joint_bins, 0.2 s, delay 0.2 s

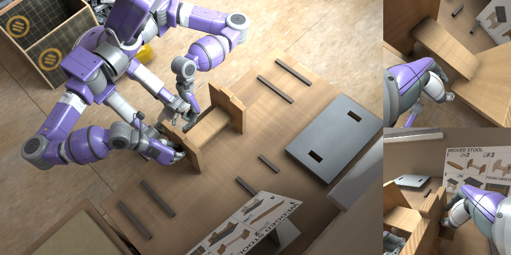R joints 126 82 -75 129 -98 55 -107, 504 -204 150, 9 58 -81, 99 -17 -1, 11, tips 15 29 124, 15 66 126, 7 43 69, -10 40 64. L joints 118 26 -77 128 68 -79 161, 417 -108 81, -10 -84 -53, -60 -38 71, 20, tips 15 -23 124, 15 -71 125, 6 -44 74, -10 -40 66. Torso joints 245. Base. Camera 965 -508 1332, -36 29 -89, 79 61 -12

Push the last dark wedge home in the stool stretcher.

126 128 127 128 126 126 129 29 128 128 128 128 128 128 128 128 129 128 128 128 136 125 133 121 142 118 129 52 128 128 128 128 128 128 128 128 128 128 128 128 128 128 128 128
